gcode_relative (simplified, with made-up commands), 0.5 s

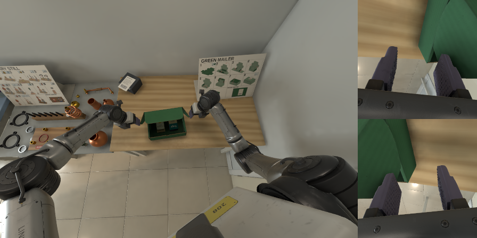R 416 -273 941, 11 25 -96, -37 -89 -27, 53. L 556 64 943, -11 -25 -96, -37 -89 28, 54. Base. Head -31 69. Camera 208 -29 1656, 31 -19 -93, -52 -85 0

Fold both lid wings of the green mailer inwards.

T1 G91 G1 X4.7 Y33.9 Z-5.3 A0.0 B0.0 C0.0 S53.9
T2 G91 G1 X-21.2 Y-27.4 Z-5.5 A0.1 B-0.1 C0.0 S54.3
